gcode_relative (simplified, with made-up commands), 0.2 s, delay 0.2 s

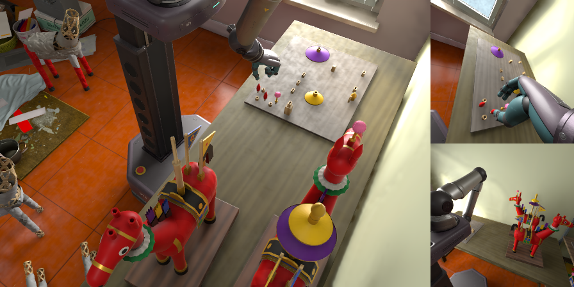R 284 198 801, -1 1 -100, 38 92 1, 30, tips 15 24 124, 24 69 125, 6 69 125, -10 40 66, -21 39 60. Base. Camera 734 -622 1672, -37 45 -81, 77 63 0

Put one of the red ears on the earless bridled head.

G91 G1 X-0.9 Y0.3 Z-1.9 A0.0 B0.0 C0.0 S30.0
